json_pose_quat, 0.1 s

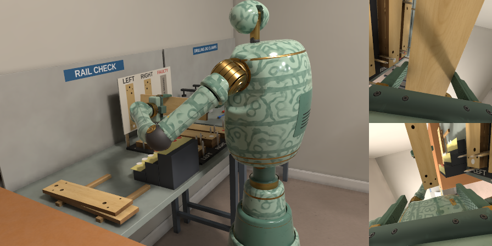R 334 -201 264, 0 100 -7, 0 -7 -100, 110. L 443 66 261, 0 -99 -11, 0 -11 99, 91. Base. Camera -453 1246 623, 54 -79 -29, -83 -55 -6
{"right": {"position": [0.334, -0.201, 0.264], "rotation": [0.681, -0.732, 0.002, -0.001], "gripper": 0.110}, "left": {"position": [0.443, 0.066, 0.261], "rotation": [0.666, 0.746, -0.002, 0.000], "gripper": 0.091}, "base": [0.000, 0.000, 0.000]}

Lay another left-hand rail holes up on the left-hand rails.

{"right": {"position": [0.329, -0.200, 0.266], "rotation": [0.703, -0.711, -0.001, 0.000]}, "left": {"position": [0.443, 0.036, 0.266], "rotation": [0.701, 0.713, 0.000, -0.002], "gripper": 0.081}}
